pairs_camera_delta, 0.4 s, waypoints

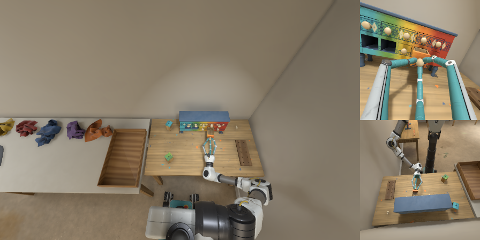R 258 167 1218, 14 -83 54, 96 26 15, 16, tips 0 -15 199, 13 7 199, -13 7 199. Base. Camera 2040, 0 -55 -84

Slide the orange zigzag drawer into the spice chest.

position x=-4 y=-6 z=+4 grip=-15 thumb thumb_x=+0 thumb_y=+19 thumb_z=-6 index index_x=-24 index_y=-15 index_z=-11 middle middle_x=+24 middle_y=-16 middle_z=-12 | base forward=+0 left=+0 turn_left=+0.0
